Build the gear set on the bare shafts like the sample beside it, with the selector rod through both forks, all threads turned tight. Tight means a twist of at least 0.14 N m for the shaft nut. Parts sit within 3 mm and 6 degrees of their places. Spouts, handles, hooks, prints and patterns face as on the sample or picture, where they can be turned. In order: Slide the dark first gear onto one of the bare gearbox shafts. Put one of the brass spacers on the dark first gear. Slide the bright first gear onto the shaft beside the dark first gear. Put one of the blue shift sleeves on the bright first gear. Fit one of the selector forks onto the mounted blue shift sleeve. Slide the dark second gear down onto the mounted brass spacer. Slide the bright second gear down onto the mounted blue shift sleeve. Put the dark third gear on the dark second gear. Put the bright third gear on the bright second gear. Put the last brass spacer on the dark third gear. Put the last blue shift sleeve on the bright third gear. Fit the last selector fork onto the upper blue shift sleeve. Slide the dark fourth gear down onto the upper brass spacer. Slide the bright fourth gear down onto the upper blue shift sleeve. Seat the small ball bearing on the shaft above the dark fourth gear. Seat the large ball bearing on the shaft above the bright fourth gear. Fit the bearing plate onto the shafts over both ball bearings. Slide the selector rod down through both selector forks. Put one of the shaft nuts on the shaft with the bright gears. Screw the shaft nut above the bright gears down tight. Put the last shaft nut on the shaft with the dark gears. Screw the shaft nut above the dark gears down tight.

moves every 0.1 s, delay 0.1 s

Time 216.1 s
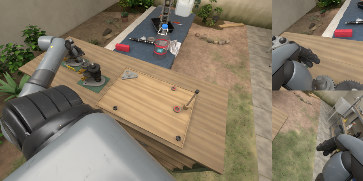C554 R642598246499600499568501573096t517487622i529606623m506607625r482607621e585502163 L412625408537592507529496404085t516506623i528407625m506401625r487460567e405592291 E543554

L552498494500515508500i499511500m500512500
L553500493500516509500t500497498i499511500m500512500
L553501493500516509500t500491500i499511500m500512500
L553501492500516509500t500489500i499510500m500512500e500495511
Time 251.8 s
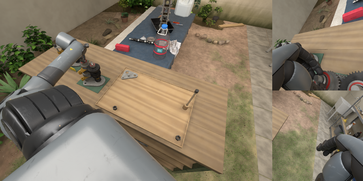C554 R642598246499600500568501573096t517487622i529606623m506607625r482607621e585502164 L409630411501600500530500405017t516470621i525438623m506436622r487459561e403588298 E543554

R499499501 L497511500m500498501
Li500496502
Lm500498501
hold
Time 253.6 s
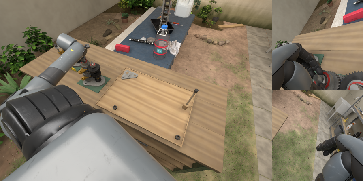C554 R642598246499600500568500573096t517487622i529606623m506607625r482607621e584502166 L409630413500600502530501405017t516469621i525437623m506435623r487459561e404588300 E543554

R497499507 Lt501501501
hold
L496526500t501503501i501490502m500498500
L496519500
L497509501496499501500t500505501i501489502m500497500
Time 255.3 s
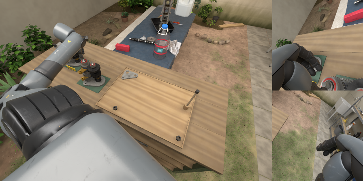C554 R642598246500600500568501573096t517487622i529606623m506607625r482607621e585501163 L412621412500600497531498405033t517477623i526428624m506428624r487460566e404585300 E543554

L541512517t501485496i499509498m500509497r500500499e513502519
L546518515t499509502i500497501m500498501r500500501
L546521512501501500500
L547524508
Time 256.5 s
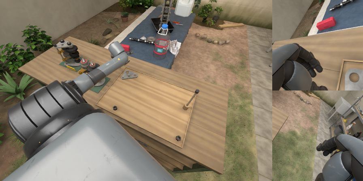C554 R642598245499600499568501573096t517487622i529606623m506607625r482607621e585502163 L470650420500600499530499405030t517477623i526430625m506430624r487460566e430599317 E543554

L535529490e519511500
L525526491e514508499
L513520494
L505511497
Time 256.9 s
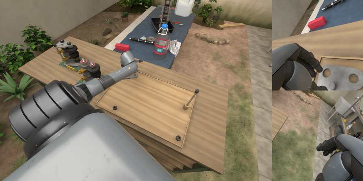C554 R642598245499600499568501573096t517487622i529606623m506607625r482607621e585501163 L483661416500600499530499405030t517477623i526430625m506430624r487460566e439603318 E543554

hold
L500500500
hold
L500501500501500500500
L500508500
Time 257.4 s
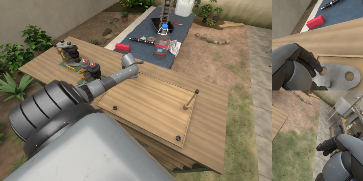C554 R642598245499600500568501573096t517487622i529606623m506607625r482607621e585501163 L484663416500600499530499405030t517477623i526430625m506430624r487460566e441604317 E543554

L500515499
L500516500
L500515500
L501511500
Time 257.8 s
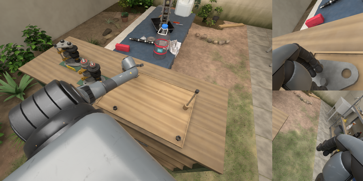C554 R642598245499600500568501573096t517487622i529606623m506607625r482607621e585501163 L484669416500600500530500405030t517477623i526430625m506430624r487460566e442605317 E543554

L500507500
L500504499
hold
hold
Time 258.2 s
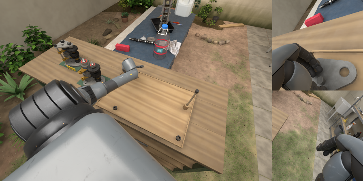C554 R642598246499600500568501573096t517487622i529606623m506607625r482607621e585502164 L485671416500600501530500405029t517476623i526430625m506430624r487460566e444606317 E543554

hold
Lt500495500i500505500m500505500
hold
Lt500494500i499506500m500505500
Lt500495500i499506500m500505500
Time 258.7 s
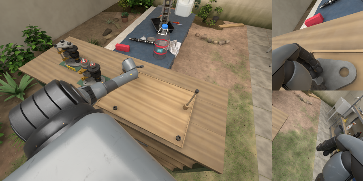C554 R642598246499600500568501573096t517487622i529606623m506607625r482607621e585502163 L485671416500600501530501405023t516473624i525433625m506434624r487460566e443606317 E543554

Li499506500m500505500
Lt501495500i499506500m500505500
Lt500495500i499507499m500505500
Lt501500500i499508499m500505500
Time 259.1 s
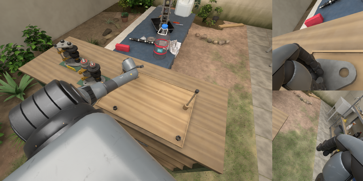C554 R642598246499600500568501573096t517487622i529606623m506607625r482607621e585501163 L485671416500600501530501405014t516470624i525438625m506440625r487460566e443606317 E543554

Lt500501500i499507500m500505500
Li500501500m500505500
Lt500498499i500502499m500501499
Lt501486496i500505497m500503497r500500499
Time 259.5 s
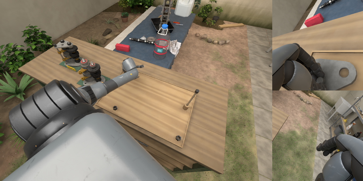C554 R642598246499600500568501573096t517487622i529606623m506607625r482607621e585501163 L485671416500600501530500405010t516471624i524444625m506445625r487460566e443606317 E543554

Lt503476492i499511496m500508495r500500497
Lt504470488i499515494m500512494
L498498500t504472489i499516494r500500497
L498488500m500510495r500500497
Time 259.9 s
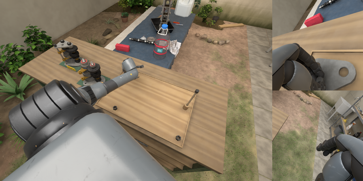C554 R642598246499600500568501573096t517487622i529606623m506607625r482607621e585501163 L484671416500600500530500405005t516467623i524443625m506447623r487460563e443606317 E543554

L499475501t503476491i499515494m500509496r500500497
L499465501t503480493i499514494m500507496r500500497
L496457501r500500497e486490504
L491452502t503478492i499515494m500508496e483487505
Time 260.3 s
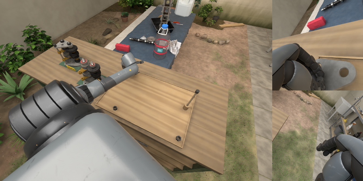C554 R642598245499600499568501573096t517487622i529606623m506607625r482607621e585501163 L484657416500600500530500405005t516466623i524443625m506446624r487460560e438603317 E543554

L484452503t504475490i499517493m500510495r500499498e482487504
L477454505t504474489e481487503
L471457504500499500500r500499499e479486501
L466461503r500499499
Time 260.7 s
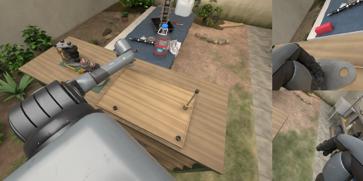C554 R642598245499600499568501573096t517487622i529606623m506607625r482607621e585501163 L476639417500600500530500405005t516466623i524443625m506446624r487459558e432599318 E543554

L461465501500500500500
L458468498
L455473496
L453477494
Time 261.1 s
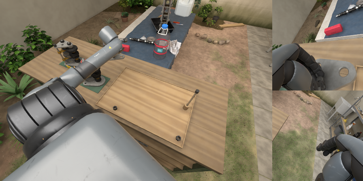C554 R642598245499600500568501573096t517487622i529606623m506607625r482607621e585501163 L458624417500600500530500405005t517466623i524443625m506446624r487458557e422593316 E543554

L453480491
L452483488
L452486485
L452489482
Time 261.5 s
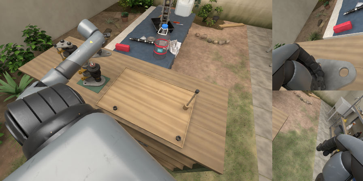C554 R642598245499600499568501573096t517487622i529606623m506607625r482607621e585501163 L437616413500600500530500405005t517466623i524443625m506446624r487458557e412590308 E543554

L454492479e482496472
L457496477e484497470
L465502479e489501473
L478509484e494503480
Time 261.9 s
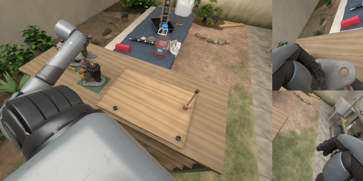C554 R642598245499600500568501573096t517487622i529606623m506607625r482607621e585502163 L418614403500600501530501405005t517466623i524443625m506446624r487458557e404589295 E543554

L490509491500500500500
L497504497
hold
Li499518492r500499499
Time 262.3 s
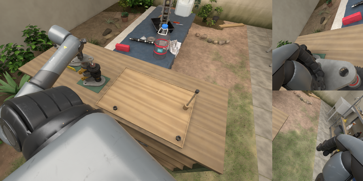C554 R642598245499600499568501573096t517487622i529606623m506607625r482607621e585501163 L413617400500600501530501405005t517466623i524443625m506446624r487458557e402590289 E543554

hold
L500502499501500500500
L501506498503499500500
L501509498505499500500
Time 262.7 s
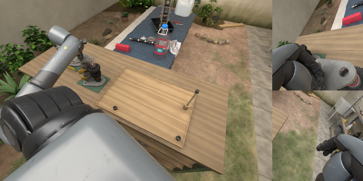C554 R642598245499600499568501573096t517487622i529606623m506607625r482607621e585501163 L413618400500600503530502405005t517466623i524443625m506446624r486457556e403591288 E543554

L502510498505500500500
L501511498503500500500
L500513499
R500500500 L500513500
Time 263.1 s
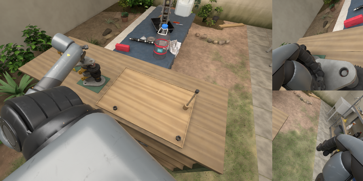C554 R642598245499600500568501573096t517487622i529606623m506607625r482607621e585501163 L414623400500600507530507405005t517466623i524443625m506446624r486457556e404593285 E543554

L500510500
L500508500
L500506500
L501505499
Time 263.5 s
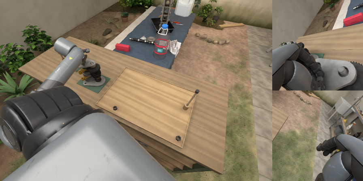C554 R642598246499600500568501573096t517487622i529606623m506607625r482607621e585502163 L414627400500600507531507405005t516466623i524443625m506447624r486457556e405595284 E543554

L500503500
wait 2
Lt502486496i499509497m500505498
L500502500t500501500i500501500m500501500
Li500499500m500499500
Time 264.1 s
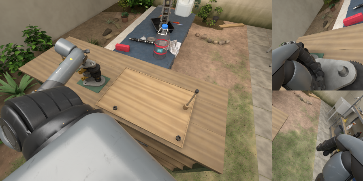C554 R642598246499600500568501573096t517487622i529606623m506607625r482607621e585502163 L414628400500600508531507405005t516466623i524443625m506447624r486457556e405595285 E543554

L500501500t500501500i500498500m500498500
Lt500501500i500498500m500497500
L500499500t500499500i500500499m500499500
L500492500t500505500i501493500m500492500r500501502
L500484500t500512500i501487499m500484500r500501505
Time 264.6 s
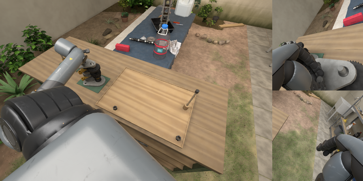C554 R642598246499600500568501573096t517487622i529606623m506607625r482607621e585502163 L414627400500600507531507405010t516469623i525440625m506444624r486457556e405595284 E543554

L500482500t500510500m500486500r500501506
L500484500t500504500i501495500m500493500r500501505
L500490500r500501505
Lr500501504
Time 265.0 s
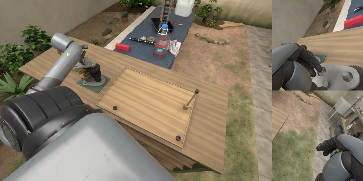C554 R642598246499600500568501573096t517487622i529606623m506607625r482607621e585502163 L414620400500600507530507405033t516478623i526429624m506429624r487459562e404593286 E543554

Lt500499500r500501503
hold
Lr500500501
Lt500503501i500495501m500504498
Lt500514502i501484502m500516488
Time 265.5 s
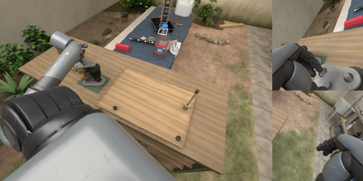C554 R642598246499600500568501573096t517487622i529606623m506607625r482607621e585502163 L414620400500600507530507405031t517477623i526429625m506430624r487460566e404593286 E543554

Lt500527501i502473501m500525470
Lt501531498i503472498m500522461
Lt501523496i502481496m500510469
Lm500501481
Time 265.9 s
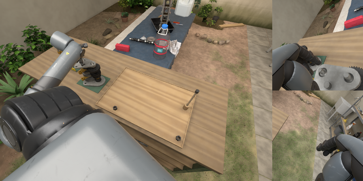C554 R642598246499600500568501573096t517487622i529606623m506607625r482607621e585502163 L414620400500600507530507405056t516502625i528403626m506455595r487460567e404593286 E543554

Lm500500491
Lm500500495
Lm500500498
hold
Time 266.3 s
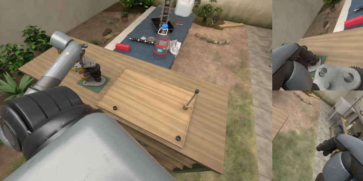C554 R642598246499600500568501573096t517487622i529606623m506607625r482607621e585502163 L414620400500600507530507405069t517513622i529398625m506456575r487460567e404593286 E543554

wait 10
L510495501t500490502i500502500
L523491503500502500500t499484502i499507500
L536491504500506500500t499483502i499509500e501497511
L546493502499510500500t500488500i500508499e501496512
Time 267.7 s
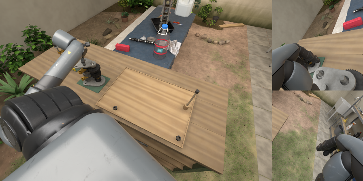C554 R642598246499600500568501573096t517487622i529606623m506607625r482607621e585502163 L419618400500600507529507405059t517505624i528402626m506456575r487460567e404593287 E543554

L550494500499513500500t500489500i499508499e503498512
L551495499500513500500t500489500i499510500e504499513
L551497497500513500500t500488500i499511500
L551497495499514499500t500490500i499511500
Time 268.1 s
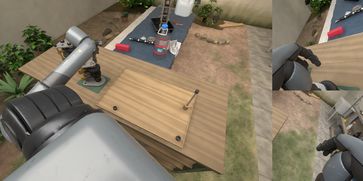C554 R642598246499600500568501573096t517487622i529606623m506607625r482607621e585502163 L440615400501600507512506401037t517489624i527414625m506456575r487460567e405592293 E543554

L551498494499514499500t500493500i499511500
L552498493500513500500t500497499i499506499m500500499r500500499
L552498491500513500500t500503500i500502500m500500501r500500501
L551498489499514500500t500499500i500502500m500500501r500500501
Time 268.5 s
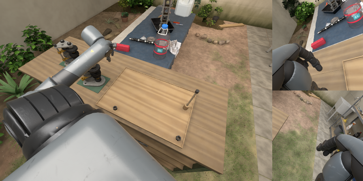C554 R642598246499600499568501573096t517487622i529606623m506607625r482607621e585502163 L466614397502600506489506401021t517479624i526428625m506456574r487460566e409592301 E543554

L551499488499514500500t500492499i499510499m500500499r500500499e509497518
L551499488499513499500t500498500i500502500m500500499r500500499e510497519
L549499487499513499500r500501500
L550499486500514500500t500503500m500500501r500500501
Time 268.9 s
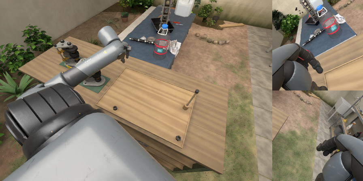C554 R642598246499600500568501573096t517487622i529606623m506607625r482607621e585502163 L485614393502600504471504404014t517476623i525433624m506456574r487460566e413591308 E543554

L550499484500514500500t500501500i500498500
L550500483499513500500
L549500482499513500500
L549500481500513499500
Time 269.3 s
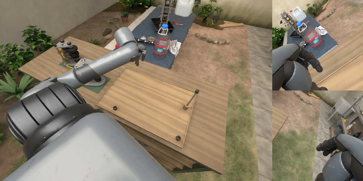C554 R642598246499600499568501573096t517487622i529606623m506607625r482607621e585502163 L507614386502600503452503412019t517478623i526429625m506456575r487460567e420591316 E543554

L548500480500514499500
L547500480499514500500
L547500478499513500500
L547500477500513500500
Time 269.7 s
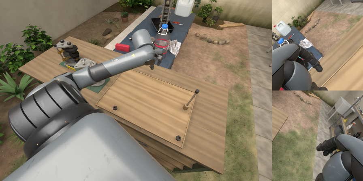C554 R642598246500600499568501573096t517487622i529606623m506607625r482607621e585502163 L529614377502600502435503424019t517478623i526429625m506456575r487460567e432593324 E543554

L546500476500514500500
L546501474500514499500
L545501473500513499500
L543501473500513500500
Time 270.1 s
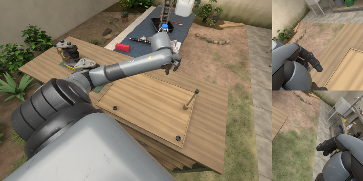C554 R642598246499600499568501573096t517487622i529606623m506607625r482607621e585502163 L550614366502600501421502439019t517478623i526429625m506456575r487460567e445594329 E543554

L542502472499513500500
L541503470499513500500
L540504469500512500500
L535506471500511500500
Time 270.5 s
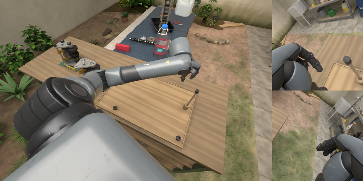C554 R642598246499600499568501573096t517487622i529606623m506607625r482607621e585502163 L569615353501600500410501456019t517478623i526429625m506456575r487460567e461595331 E543554

L525509477500507500500
L515510484
L506507492
L501501498500500499500
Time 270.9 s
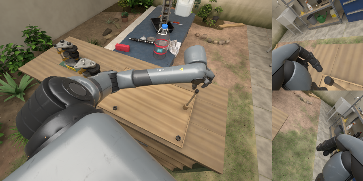C554 R642598246499600500568501573096t517487622i529606623m506607625r482607621e585502163 L580619343500600500406500466019t517478623i526429625m506456575r487460567e470596330 E543554

hold
hold
hold
hold
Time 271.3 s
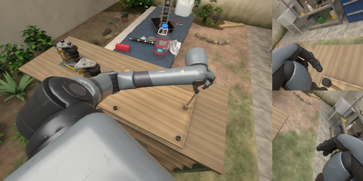C554 R642598246499600500568501573096t517487622i529606623m506607625r482607621e585502163 L581619342501600500406501466019t517478623i526429625m506456575r487460567e471597330 E543554

L500506503
L501512505
L501514504
L500513501
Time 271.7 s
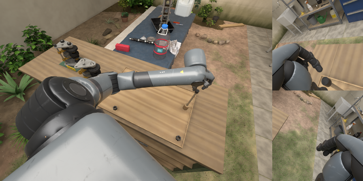C554 R642598246499600500568501573096t517487622i529606623m506607625r482607621e585502163 L581622344501600500406501466019t517478623i526429625m506456575r487460567e471597330 E543554

L500510500
L500507500
hold
hold
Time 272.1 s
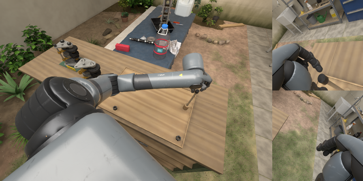C554 R642598246499600500568501573096t517487622i529606623m506607625r482607621e585502163 L581627344501600500406501466019t517478623i526429625m506456575r487460567e470598328 E543554

hold
Lt500495500i499505500
hold
Lt500495500
Lt500496500i499505500
